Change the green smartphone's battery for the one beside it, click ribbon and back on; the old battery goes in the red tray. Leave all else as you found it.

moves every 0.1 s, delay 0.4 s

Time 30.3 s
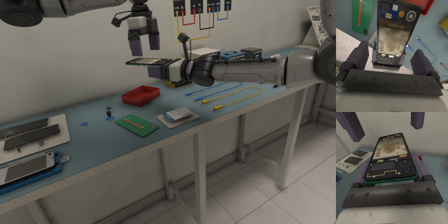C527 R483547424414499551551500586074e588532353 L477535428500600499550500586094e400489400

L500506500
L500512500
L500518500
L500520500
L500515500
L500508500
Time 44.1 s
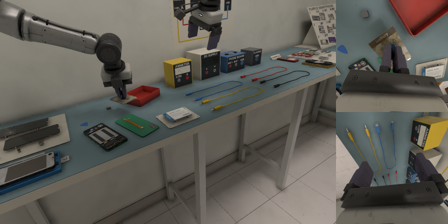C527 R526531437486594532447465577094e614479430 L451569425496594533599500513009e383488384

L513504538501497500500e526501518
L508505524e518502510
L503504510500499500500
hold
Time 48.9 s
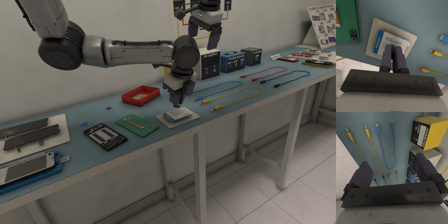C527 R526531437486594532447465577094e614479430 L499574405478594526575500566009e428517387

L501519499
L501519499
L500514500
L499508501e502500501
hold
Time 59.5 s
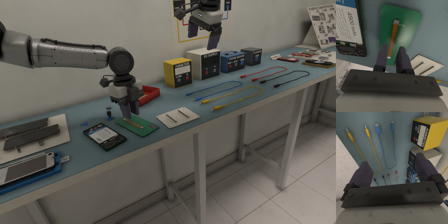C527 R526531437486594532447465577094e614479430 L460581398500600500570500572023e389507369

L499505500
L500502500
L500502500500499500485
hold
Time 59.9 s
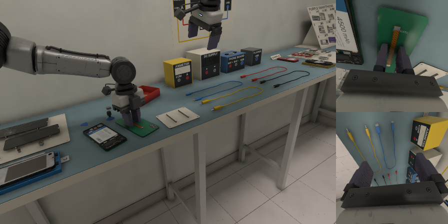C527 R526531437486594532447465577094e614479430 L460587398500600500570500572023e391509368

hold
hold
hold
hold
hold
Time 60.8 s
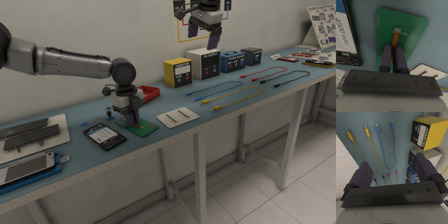C527 R526531438486594532447465577094e614479430 L460587398500600500569500572009e391510368

L498487498
L489481494e485488498
L478482488
L467488481500501500500
L460495475
L456500473
L458502475e472478472
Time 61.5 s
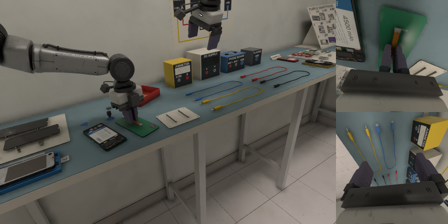C527 R526531438486594532447465577094e614479430 L459583397500600500569500572009e389508367

L468505481
L480507488
L492505494
hold
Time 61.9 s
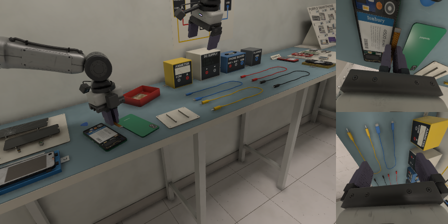C527 R526531437486594532447465577094e614479430 L444580388500600500570500572009e376500357

hold
hold
L500504500
L500509500
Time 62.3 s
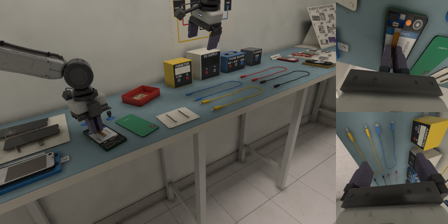C527 R526531437486594532447465577094e614479430 L435582382500600500570500572009e371495350

L500512500
L500512500
L500508500
L500504500500500500507
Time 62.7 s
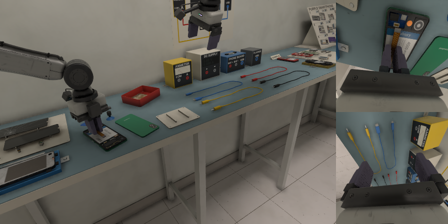C527 R526531437486594532447465577094e614479430 L434583382500600500570500572009e371496350

hold
hold
hold
hold
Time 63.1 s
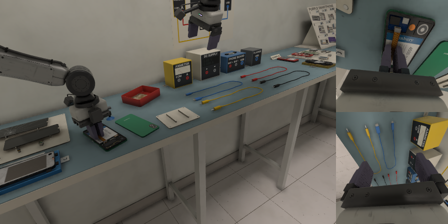C527 R526531437486594532447465577094e614479430 L434587382500600500570500572009e373498350

hold
L500500500
L500498500
L500496500
L500496500
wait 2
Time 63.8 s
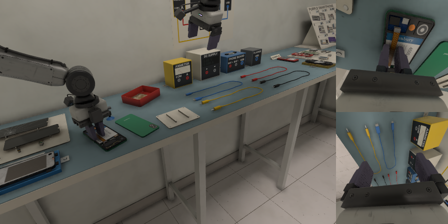C527 R526531437486594532447465577094e614479430 L434587382500600500570500572016e373498350

L500499500500500500484
hold
hold
hold
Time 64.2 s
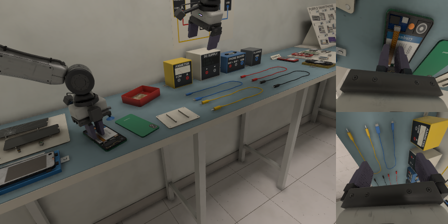C527 R526531437486594532447465577094e614479430 L434586382500600500570500572016e372497350

hold
hold
L500501500
L500503500
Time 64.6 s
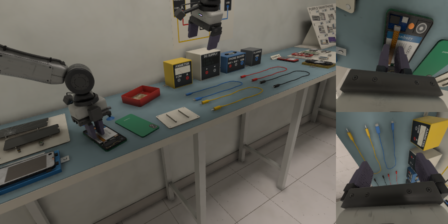C527 R526531437486594532447465577094e614479430 L434585382500600500570500572013e372497350

L501505500
L501506500
L500507500
L500510500
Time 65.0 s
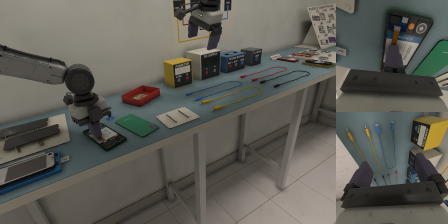C527 R526531437486594532447465577094e614479430 L434586382500600500570500572000e372497350

L500511500
hold
hold
L501502500
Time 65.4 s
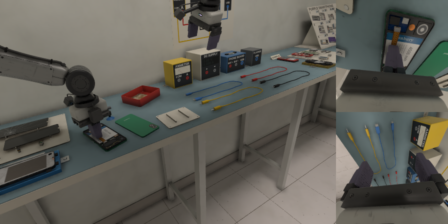C527 R526531437486594532447465577094e614479430 L434587382500600500570500572000e373498350

L502492501e497496503
L510481504503500499500e497495504
L519474509506500499540e501498505
L534479514509500499540e512510509
L547487517510500499540e523522517
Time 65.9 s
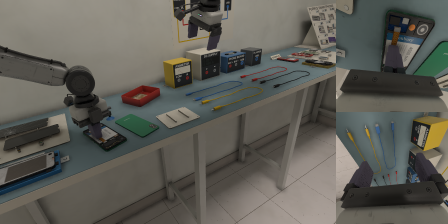C527 R526532437486594532447465577094e614480430 L434586382500600500570500572000e373498350

L554494519504500500540e533528527
L552498517496500501540e539526534
L544499515491500501540e537520533
L534500510491500501540e530514526
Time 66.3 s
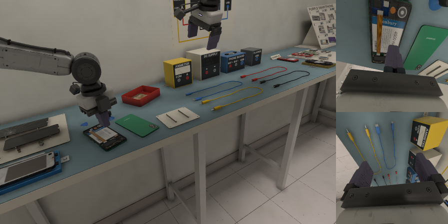C527 R526531437486594532447465577094e614479430 L447578387501599511570492571000e376501355

L519500505494500500540
L507501502497500500540
L500501500499500500540
L500500499500500500540
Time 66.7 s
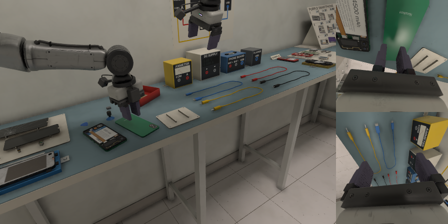C527 R526531438486594532447465577094e614479430 L464577393500600504570497571029e388508365

L500500499500500500533
hold
hold
hold
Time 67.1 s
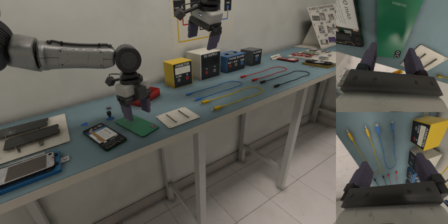C527 R526531437486594532447465577094e614479430 L467577394500600500570500572065e392510369

L500504500
L501510500
L501517500
L501522500
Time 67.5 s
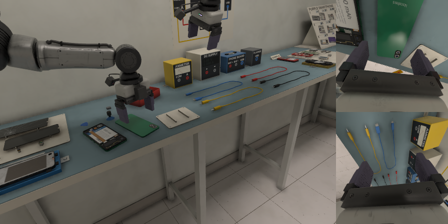C527 R526531437486594532447465577094e614479430 L467577394500600499570500572094e392510369

L500521500
L500516500
L500510500
L500505500
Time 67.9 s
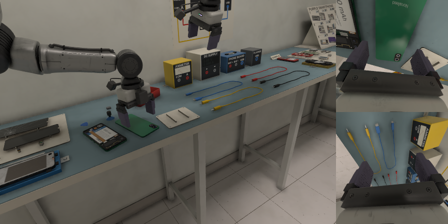C527 R526531437486594532447465577094e614479430 L467582394500600499570501572094e393511368

L500502501
hold
L500500500500500500466
hold
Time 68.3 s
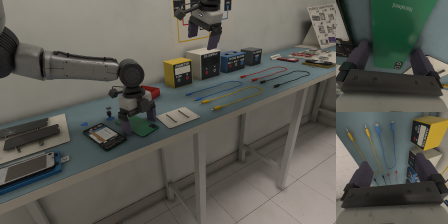C527 R526531437486594532447465577094e614479430 L467588394500600499570500572094e395514367

L500500500
hold
hold
hold
hold
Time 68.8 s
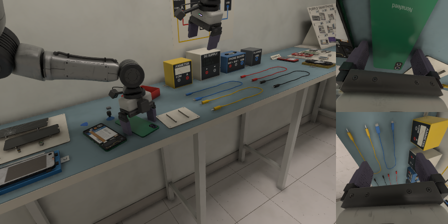C527 R526531437486594532447465577094e614479430 L467588394500600499570500572094e396514367

hold
hold
hold
L500493500e497496503
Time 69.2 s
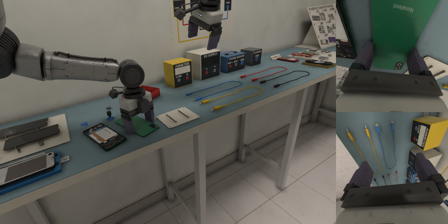C527 R526531437486594532447465577094e614479430 L467588394500600499570500572074e396514367

L499485499e494493503
L496478493e489492500
L494476486e486492494
L492481482e486493491
L492488484e488495491
L495496490
hold
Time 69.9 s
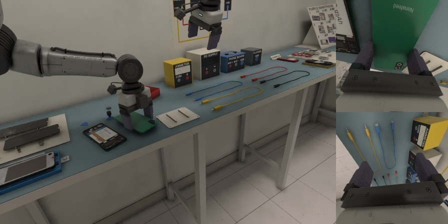C527 R526531438486594532447465577094e614479430 L467583393500600500570500572074e393512367

hold
hold
hold
L492501497
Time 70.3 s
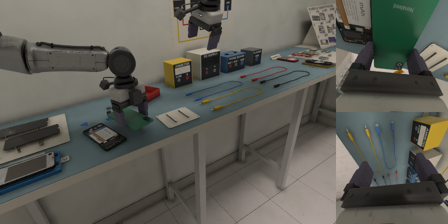C527 R526532437486594532447465577094e614480430 L464577387500600500570500572074e389510364

L483502494
L473504491
L468505489
L466505489e476482482
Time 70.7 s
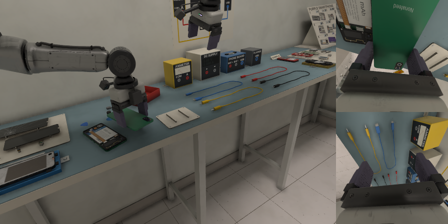C527 R526531437486594532447465577094e614479430 L464578387500600499570500572074e389510364

L467505489e478482484
L473507492
L482510494
L491513497
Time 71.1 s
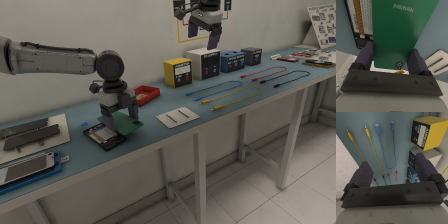C527 R526531437486594532447465577094e614479430 L455579384500600499570500572074e382506358

L497514499
L500512500
L500508500
L500505500
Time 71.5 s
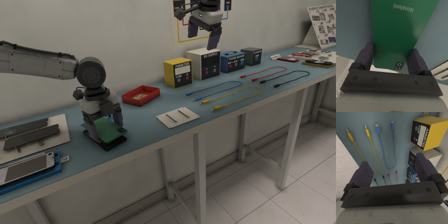C527 R526531437486594532447465577094e614479430 L444582380500600499570500572074e375501352

L500504501
L501503500501500500500
hold
hold
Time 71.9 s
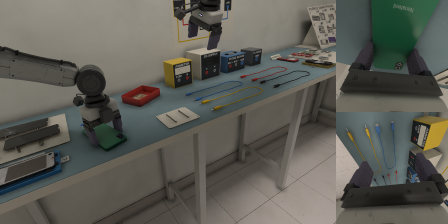C527 R526531437486594532447465577094e614479430 L443587379500600499570501572074e376502352

hold
L501505500
L501508500
L501511500
L501513500
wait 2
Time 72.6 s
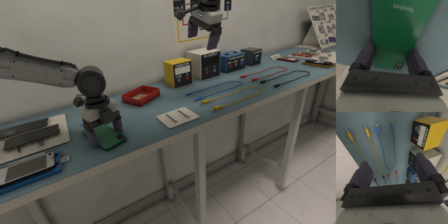C527 R526531437486594532447465577094e614479430 L443587379500600500570500571074e377502352

L500511500
L500508500
L500503500
L501498500
L501492501e497495503
